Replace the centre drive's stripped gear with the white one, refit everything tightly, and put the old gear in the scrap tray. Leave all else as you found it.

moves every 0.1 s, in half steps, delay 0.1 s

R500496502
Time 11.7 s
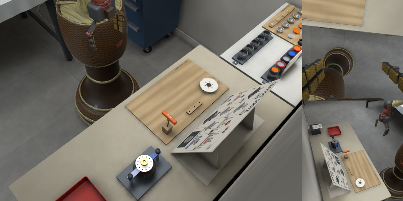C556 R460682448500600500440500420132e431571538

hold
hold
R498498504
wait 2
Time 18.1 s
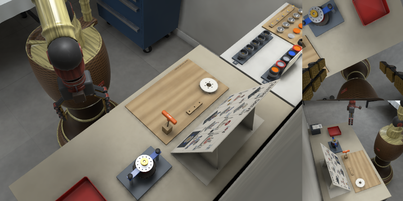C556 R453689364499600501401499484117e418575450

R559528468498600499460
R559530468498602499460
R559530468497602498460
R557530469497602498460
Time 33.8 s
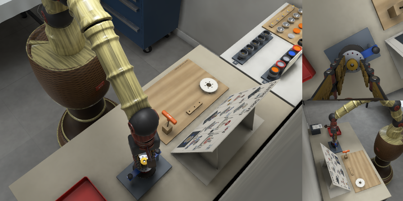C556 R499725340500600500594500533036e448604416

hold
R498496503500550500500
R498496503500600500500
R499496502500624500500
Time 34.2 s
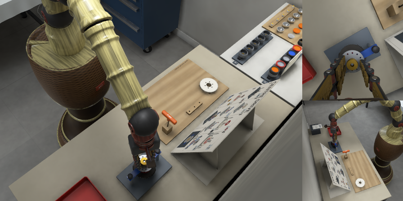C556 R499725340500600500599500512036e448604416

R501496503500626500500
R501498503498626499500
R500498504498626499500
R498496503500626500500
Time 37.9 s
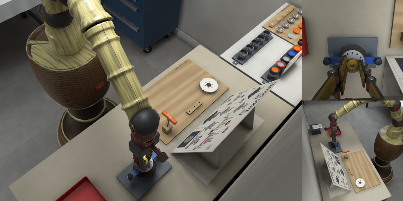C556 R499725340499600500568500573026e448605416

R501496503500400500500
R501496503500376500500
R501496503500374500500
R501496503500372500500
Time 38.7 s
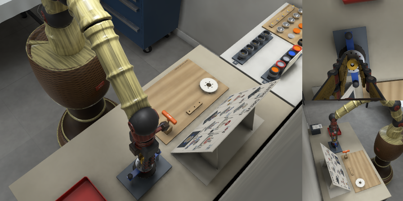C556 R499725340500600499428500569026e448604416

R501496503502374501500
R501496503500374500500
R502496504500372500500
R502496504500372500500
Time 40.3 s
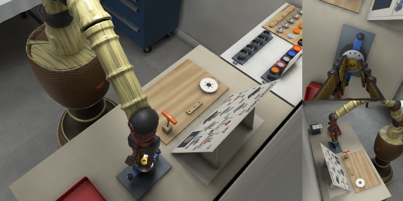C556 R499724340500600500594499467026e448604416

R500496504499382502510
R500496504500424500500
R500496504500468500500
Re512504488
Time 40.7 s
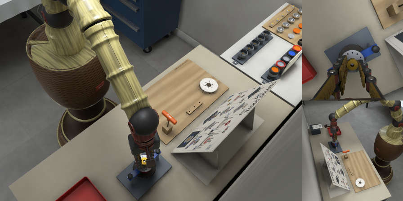C556 R499724340500600500595500532028e448604416

R499496502
hold
hold
hold
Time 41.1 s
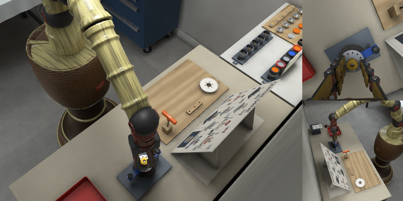C556 R499724340500600500594500533036e448604416

R499496502500550500500
R501496503500600500500
R501496503500624500500
R500496504498626499500
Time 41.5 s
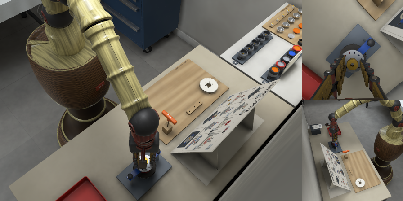C556 R499724340500600500598500479036e448604416

R498496503498626499500
R498496503498626499500
R499496502500626500500
R501498503500626500500
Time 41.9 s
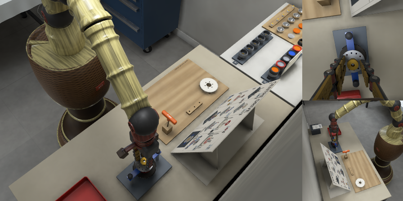C556 R499724340500600500545500411036e448604416

R501498503500626500500
R498496503498626499500
R498494503498626499500
R498496503500626500500
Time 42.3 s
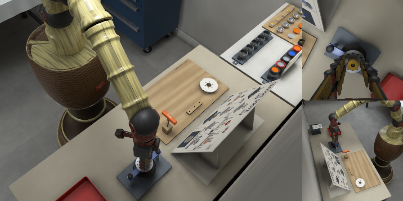C556 R499725340500600500469499405036e448604416

R499496502501626498500
R499498502498626499500
R499496502498626499500
R500496504500626500500
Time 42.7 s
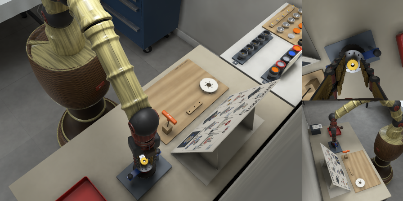C556 R499725340500600500403500475036e448604416

R501494503501626498500
R501496503500626500500
R499496502498626499500
R498498503498626499500
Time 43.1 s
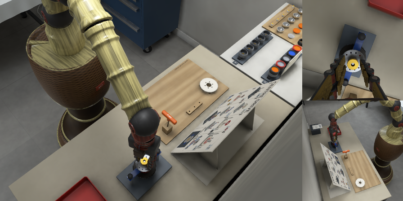C556 R499724339500600500420500560036e448604416

R498496503498626499500
R500496504500626500500
R501496503500626500500
R501498503498626499500
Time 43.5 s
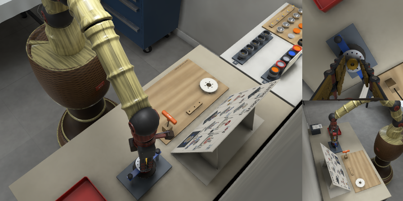C556 R499724340500600500485500599036e448604416

R499496502498626499500
R498496503498618499486
R498496503500576500500
R500496504500530500500
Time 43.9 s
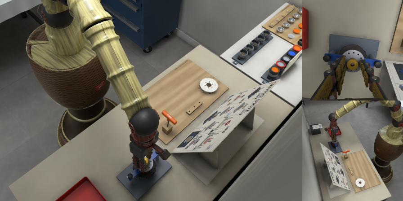C556 R499725340500600500566500575036e448604416

R501496503
hold
hold
hold
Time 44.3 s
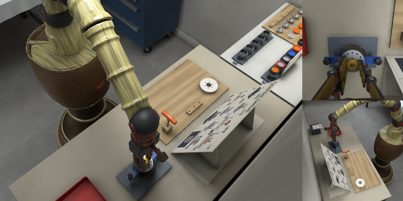C556 R499724340500600500568500573027e448604416

hold
R500496504500500500494
hold
hold
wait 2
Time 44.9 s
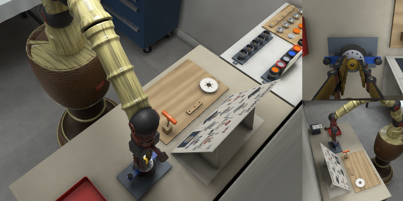C556 R499725340500600500568500574026e448604416

hold
R498496503500450500500
R498496503500402500500
R500496504500376500500
R501496503500374500500
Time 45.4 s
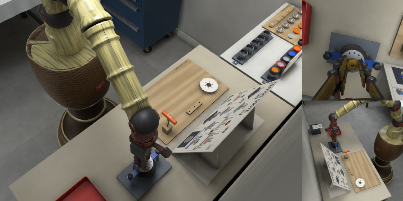C556 R499724340500600500530500595026e448604416

R501496503500374500500
R501496503500374500500
R501496503500374500500
R501496503502374501500
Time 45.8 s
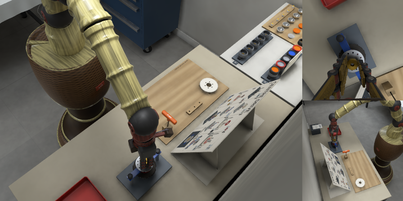C556 R499724340500600500454500589026e448604416

R501496503499374502500
R501496503499374502500
R501496503500374500500
R501496503502374501500
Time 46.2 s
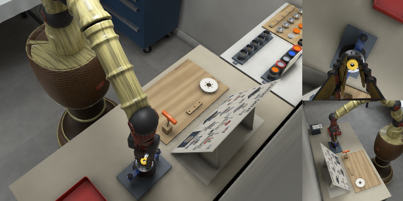C556 R499724340500600499402500521026e448604416

R501496503502374501500
R502496504500374500500
R502496504499374502500
R502496504499374502500
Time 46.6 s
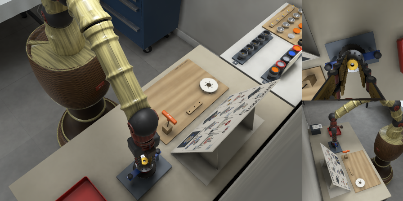C556 R499724339500600500422500437026e448604416

R501496506500374500500
R501496506500374500500
R501496506500374500500
R500496504500374500500
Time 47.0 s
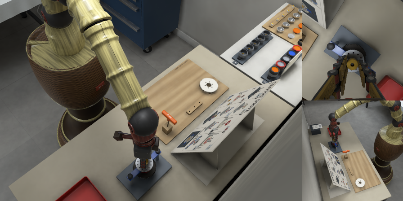C556 R499724339500600500500500400026e448604416

R500496504500374500500
R500496504500374500500
R500496504500374500500
R500496504499374502500
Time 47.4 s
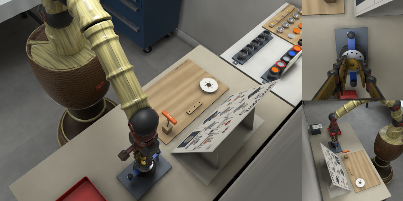C556 R499724339500600500584500446026e448604416

R500496504499372502500
R500496504500382500510
R500496504502424501500
R500496504502468501500
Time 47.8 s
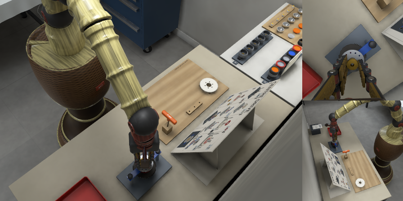C556 R499724340501600500596499527026e448604416

R500496504500494500500
hold
hold
hold
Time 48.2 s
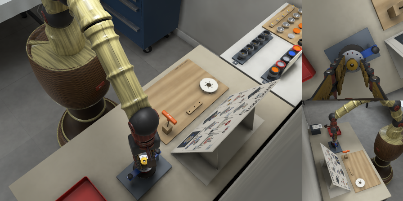C556 R499724340500600500594500533036e448604416

hold
R499496502500544500500
R499496502500588500500
R499496502500610500500
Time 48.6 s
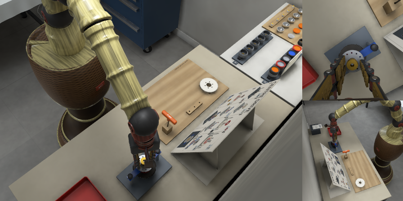C556 R499724340500600500599500514036e448604416

R500496504500612500500
R500496504500612500500
R500496504498612499500
R499496502497612501500
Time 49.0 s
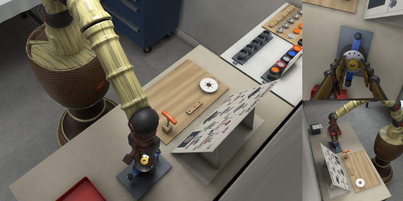C556 R499724340500600500580500440036e448604416

R499496502500612500500
R499496502500612500500
R499496502500612500500
R501496503500612500500
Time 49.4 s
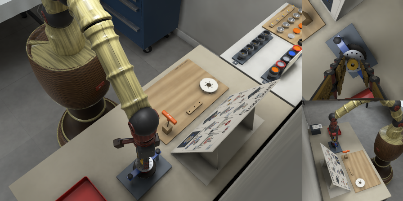C556 R499724340500600500513500401036e448604416

R500496504500612500500
R498496503498612499500
R498496503498612499500
R499496502500612500500
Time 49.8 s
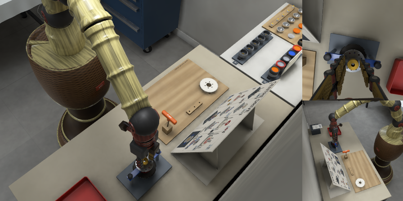C556 R499724340500600500431500428036e448604417

R499496502500606500500
R501498503500568500500
R500496504500528500500
hold
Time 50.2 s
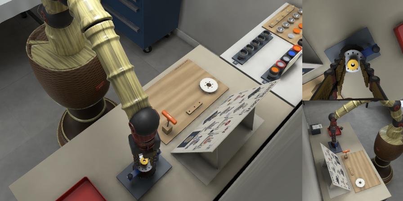C556 R499724340500600500405500470036e448605416

R499496502498500499464
hold
hold
hold
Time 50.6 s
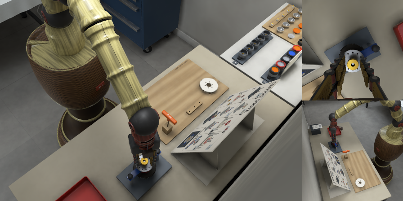C556 R499724340500600500404500471036e448604416

hold
hold
hold
hold
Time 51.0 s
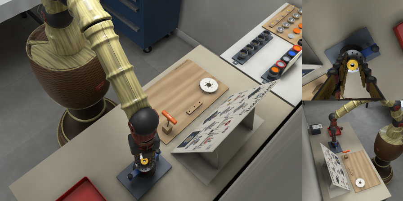C556 R499724340500600500404500471026e448604416

hold
hold
hold
hold
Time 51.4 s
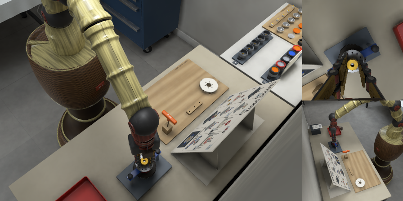C556 R499724340500600500404500471026e448605416

R501494503500456500500
R501494503500412500500
R502494504500388500500
R502494504502386501500
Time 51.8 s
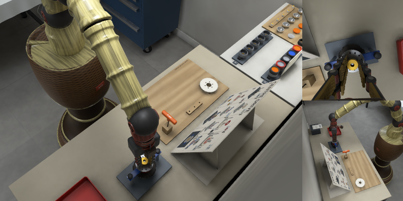C556 R499724339500600499429500429025e448604416

R501494506502386501500
R501494506500386500500
R501494506500386500500
R500494504502386501500
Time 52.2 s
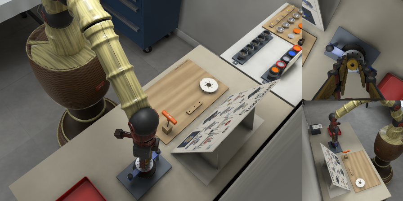C556 R499724339500600500501500400025e448604416

R500494504502386501500
R500494504500388500500
R500494504502388501500
R500494504502386501500
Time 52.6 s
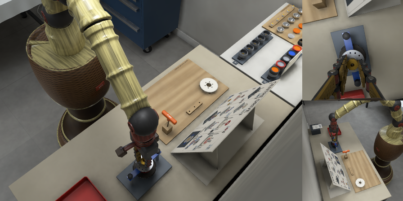C556 R499724339500600500565499424025e448604416

R500494504500386500500
R500496504500388500500
R500496504500388500500
R500496504500396500500
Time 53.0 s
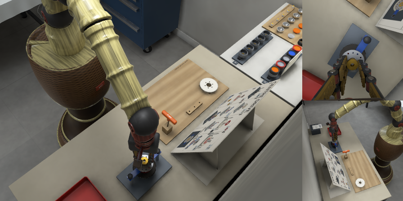C556 R499724340500600500600500504025e448604416

R500494504500432500500
R498492503
hold
hold
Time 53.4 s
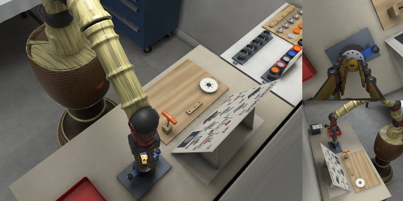C556 R499724340500600500594500533025e448604417

R501496503
hold
hold
hold
R498480503
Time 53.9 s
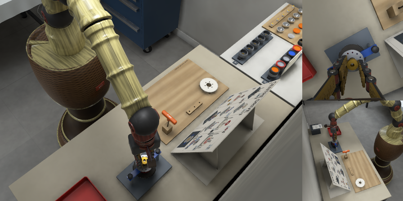C556 R499724340500600500595500533025e448604416

R498468508500504500500
R497464531500524500500
R494478560500546500500
R493500585500568500500
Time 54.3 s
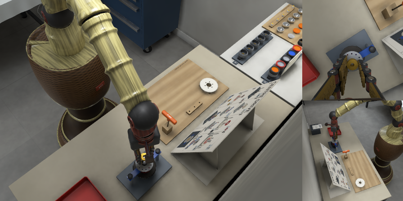C556 R498719345500600500599500517025e446599421

R490520597500580500500
R489534601502584501500
R491536595502582501500
R492540582500570500500
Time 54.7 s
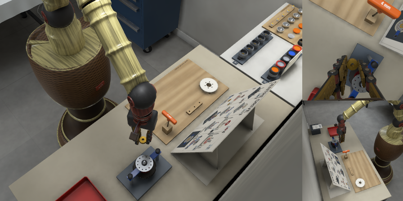C556 R497724362500600500595500467025e445595429

R491544567500556500500
R494542548501540498500
R496542533503530499500
R496540521500520500500
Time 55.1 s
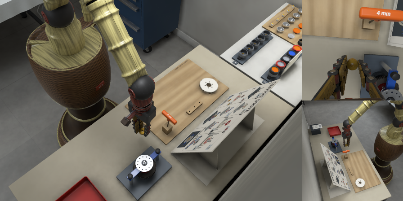C556 R496733375500600500576500436025e445594434

R496542518500514500500
R496542514500508500500
R496546510500506500500
R498544503
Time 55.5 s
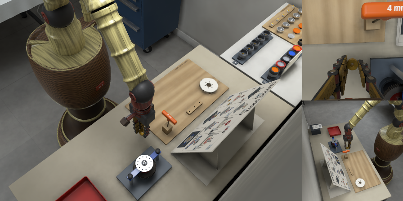C556 R496743378499600500570501429025e448597432

R499542502
R497534501
R496524502
R499508502
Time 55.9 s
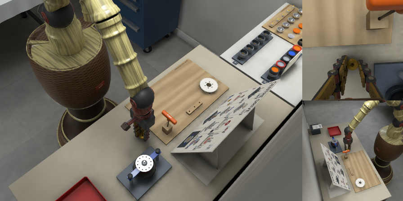C556 R496751378499600500569500428025e451602429

hold
hold
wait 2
R498496499
R497496498
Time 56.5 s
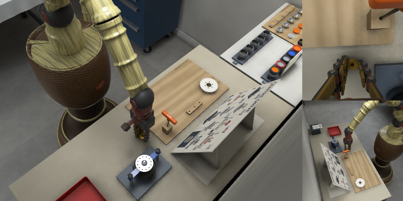C556 R496752378500600500569500428025e452603428

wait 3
R499498502
R499500502500500500513
hold
hold
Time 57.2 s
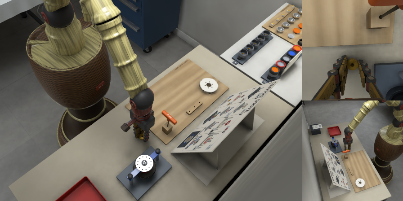C556 R495752378499600500569500428025e452603428

hold
hold
hold
R499494502
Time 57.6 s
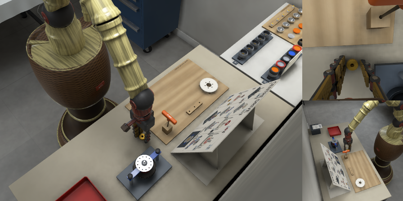C556 R496753378499600500569500428039e452603428

R499480502
R500462500
R498436499
R497418498500506500500
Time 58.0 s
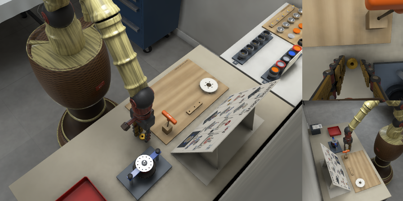C556 R496748377500600500569500428039e449600431

R496410491500528500500
R496414479500552500540
R495434466501576498500
R495456459501592498500
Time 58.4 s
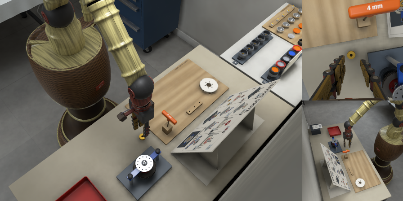C556 R495733376500600499555500417039e445594435

R494474456502602501500
R497480456500604500500
R498482457500604500500
R499484460500604500500
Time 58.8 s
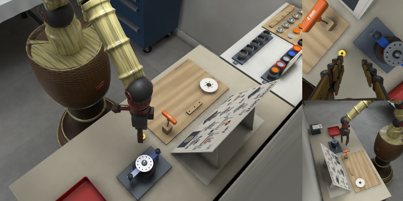C556 R495726367500600500490500401050e443593432

R502482459500604500500
R505482458498604499500
R506482459498604499500
R506484459500604500500
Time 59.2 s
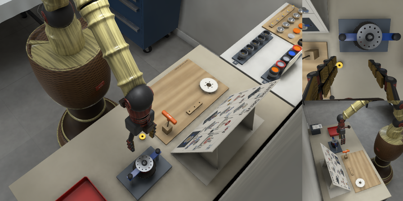C556 R495723358500600500425500434079e444595428

R509482459500604500500
R509482459498602499500
R508482460498602499500
R508482460500602500500
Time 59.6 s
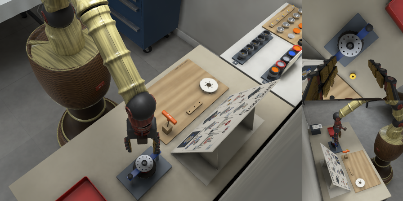C556 R497720348500600500401500510079e445599422

R509486463500596500500
R507494469500582500500
R504504479498554499500
R500512493498524499500
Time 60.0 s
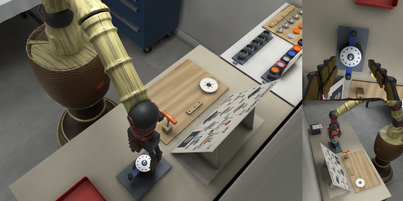C556 R499718340500600501426499567079e447603418

R499510502497506501500
hold
R501496503500500500500
hold
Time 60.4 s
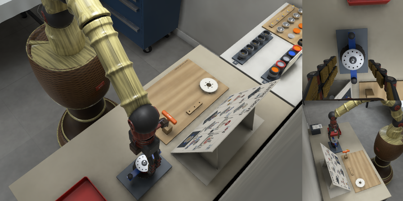C556 R499720339500600500430500571079e447603417

Re510498492
hold
hold
R500496504
